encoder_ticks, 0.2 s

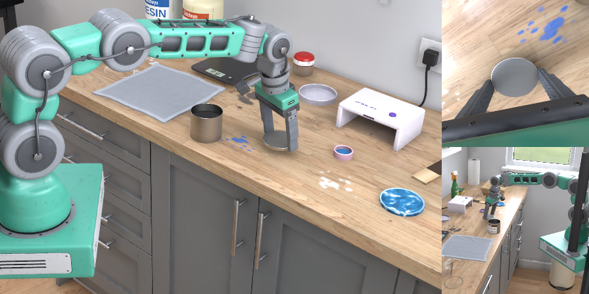R joints -28 12 60 35 -1 60 0, 600 291 943, 18 10 -98, -48 88 0, 85. Torso joints 522. Camera 312 -1114 1775, 9 85 -52, 100 -8 4
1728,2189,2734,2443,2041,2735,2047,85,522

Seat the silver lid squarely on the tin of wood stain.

1717,2149,2718,2459,2046,2777,2054,75,522
